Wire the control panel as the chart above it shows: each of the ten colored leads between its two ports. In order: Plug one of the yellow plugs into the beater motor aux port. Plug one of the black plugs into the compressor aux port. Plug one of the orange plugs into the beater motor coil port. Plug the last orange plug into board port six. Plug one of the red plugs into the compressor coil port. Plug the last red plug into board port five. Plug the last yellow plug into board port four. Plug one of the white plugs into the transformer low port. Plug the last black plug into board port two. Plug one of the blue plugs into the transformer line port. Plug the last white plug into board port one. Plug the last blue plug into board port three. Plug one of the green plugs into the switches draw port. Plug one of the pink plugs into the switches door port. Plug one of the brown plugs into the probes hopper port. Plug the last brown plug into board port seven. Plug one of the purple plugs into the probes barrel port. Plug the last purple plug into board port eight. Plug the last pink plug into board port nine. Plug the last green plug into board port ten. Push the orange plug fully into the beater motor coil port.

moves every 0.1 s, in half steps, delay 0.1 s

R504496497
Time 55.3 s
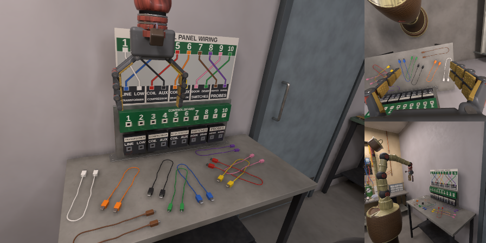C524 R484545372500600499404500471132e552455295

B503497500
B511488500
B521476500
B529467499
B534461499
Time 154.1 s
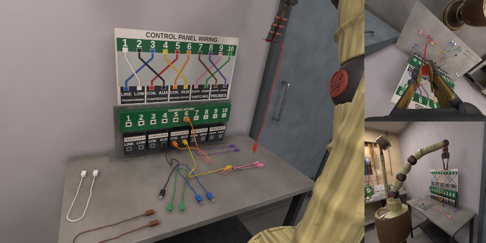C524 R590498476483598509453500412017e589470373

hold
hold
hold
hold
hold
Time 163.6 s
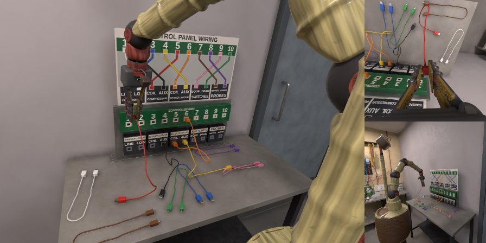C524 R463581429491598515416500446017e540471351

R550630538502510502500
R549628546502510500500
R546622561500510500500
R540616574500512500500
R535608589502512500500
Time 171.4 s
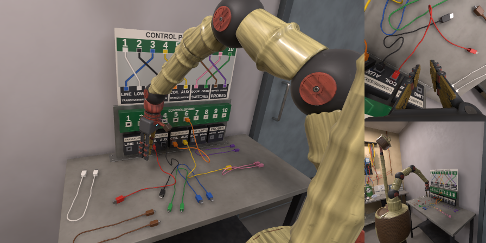C524 R469625441488599506464501407029e531492372

R474506423497436496500
R472508424499436496500
R472508426500436498500
R474510423500436498500
R474510425500436498500
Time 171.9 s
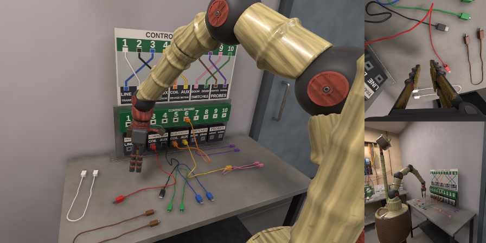C524 R462628423490599500515501401029e527490367

R474512425499436496500
R475516427500438498500
R476520435500450498500
R482522448500466500500
R490522469500482500500
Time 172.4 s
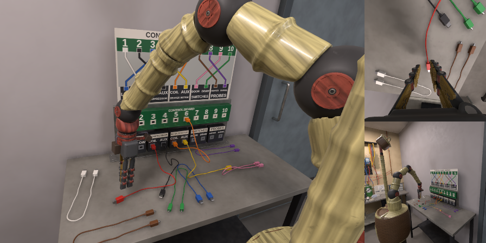C524 R455633405494600496562500422029e521491360

R497520484
R499510494
R501502496
R502498498
hold
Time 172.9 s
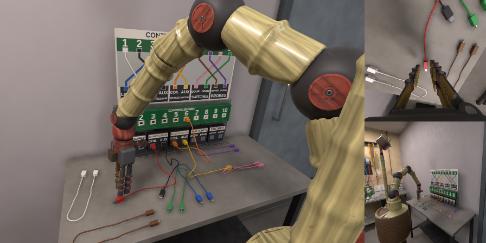C524 R454637402494600495566500425029e518494360

hold
R501500496
R501504494
R498514488
R497520486
R498524488
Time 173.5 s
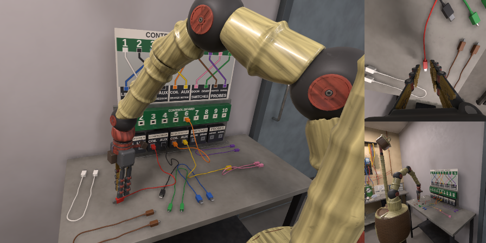C524 R454639401494600495566500425029e517495360

R501522494
R504518497
hold
R507496495
R512486488
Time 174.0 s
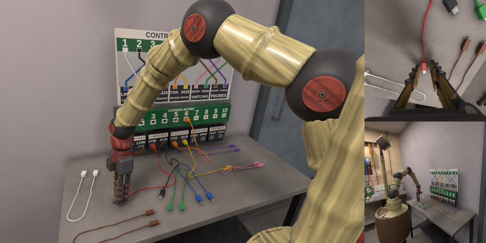C524 R453644400494600495566500425029e516497360

R517486481
R517488481
R519494480
R518496485500500498500
R512488498
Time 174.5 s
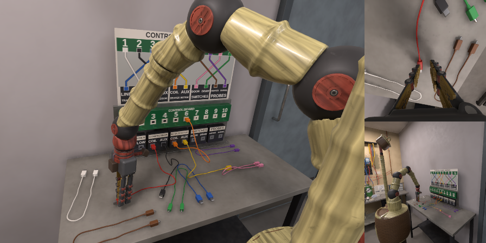C524 R457643396494600495566501425029e518494358

R504478513
R502474522
R504478520
R502484510
hold
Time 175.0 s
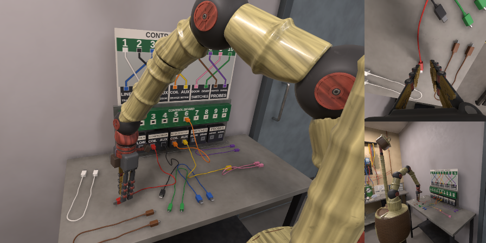C524 R458639399495600495566500425029e520493358

hold
hold
R500498500
R496500501502500500500
R488502500504502497500
